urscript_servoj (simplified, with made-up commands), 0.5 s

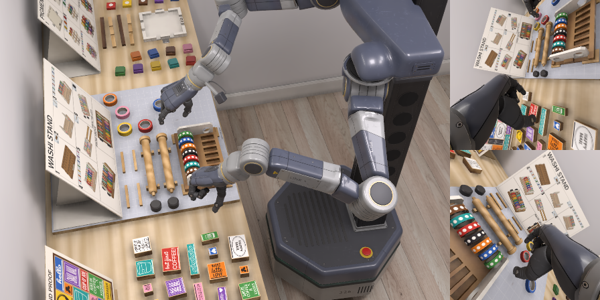R joints 11 74 -82 84 33 -76 49, 577 23 121, 17 -16 -97, 93 36 10, 41, tips 15 9 124, 15 85 126, 7 44 71, -10 41 61, -21 39 56. L joints 77 72 -74 97 75 -66 -33, 521 369 161, 22 26 -94, -75 66 0, 34, tips 15 -13 124, 15 -80 126, 6 -44 74, -10 -40 66, -21 -39 60. Torso joints 545. Base. Camera 567 1299 1476, -7 -64 -77, -99 13 -2
right: servoj([0.1987, 1.2956, -1.4384, 1.4625, 0.5820, -1.3279, 0.8545])
right: rq_move(147)
right: set_thumb([0.015, 0.009, 0.124])
right: set_index([0.015, 0.085, 0.126])
right: set_middle([0.007, 0.044, 0.071])
right: set_ring([-0.010, 0.041, 0.061])
right: set_little([-0.021, 0.039, 0.056])
left: servoj([1.3432, 1.2592, -1.2902, 1.6895, 1.3042, -1.1513, -0.5808])
left: rq_move(165)
left: set_thumb([0.015, -0.013, 0.124])
left: set_index([0.015, -0.080, 0.126])
left: set_middle([0.006, -0.044, 0.074])
left: set_ring([-0.010, -0.040, 0.066])
left: set_little([-0.021, -0.039, 0.060])
set_torso([0.545])
set_base([0.000, 0.000, 0.0000])

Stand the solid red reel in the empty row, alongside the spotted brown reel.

right: servoj([0.3859, 1.3646, -1.6128, 1.4604, 0.5928, -0.8855, 0.2769])
right: set_middle([0.007, 0.043, 0.073])
right: set_ring([-0.010, 0.041, 0.065])
right: set_little([-0.022, 0.039, 0.059])
left: servoj([1.3436, 1.2588, -1.2903, 1.6890, 1.3045, -1.1512, -0.5818])
left: set_index([0.015, -0.081, 0.126])
left: set_middle([0.006, -0.043, 0.074])
set_base([0.000, 0.000, -0.0001])
